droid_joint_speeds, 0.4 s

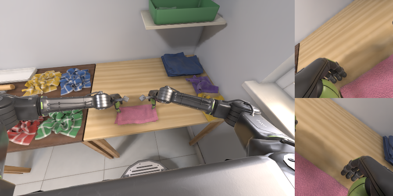R joints 46 35 -73 100 25 -65 67, 488 -93 818, -6 11 -99, 100 6 -5, 50, tips 15 14 125, 21 80 126, 4 80 125, -12 80 121, -28 82 109. L joints 75 35 -111 99 34 -51 90, 492 107 816, -8 -10 -99, -99 7 7, 51, tips 15 -14 125, 21 -80 125, 4 -80 125, -12 -80 121, -27 -82 110. Torso joints 472. Base. Head -8 54. Camera 96 -10 1431, 58 -8 -81, -14 -99 0

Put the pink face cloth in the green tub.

[0.00, -0.01, 0.00, -0.01, -0.01, 0.00, 0.00, 0.47, 0.000, 0.000, 0.000, 0.000, 0.000, 0.000, 0.000, 0.000, 0.000, 0.000, 0.000, 0.000, 0.000, 0.000, 0.000, -0.01, 0.01, 0.01, 0.00, -0.04, 0.00, 0.02, 0.47, 0.000, 0.000, 0.000, 0.000, 0.000, 0.000, 0.000, 0.000, 0.000, 0.000, 0.000, 0.000, 0.000, 0.000, 0.000, 0.000, 0.000, 0.000, 0.000, 0.00, 0.00]
